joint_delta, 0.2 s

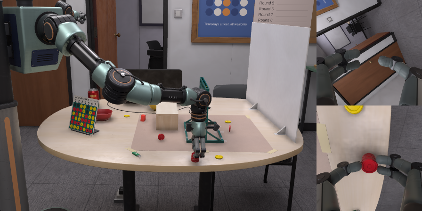R joints 6 55 64 56 -81 109, 396 -636 26, -1 0 -100, -65 -76 1, 26, tips 0 -22 130, 12 19 130, -12 21 131. L joints 40 33 118 1 -100 -1, 603 461 488, 76 50 -42, -57 19 -80, 32, tips 0 25 130, 12 -24 131, -12 -24 131. Torso joints 698. Base. Camera -554 -1341 570, 69 67 -28, 70 -72 0

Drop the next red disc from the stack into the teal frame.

R500501500501500500497t500501499i500499499m500498498 Lt500501499i500501500m500500500 B500500500
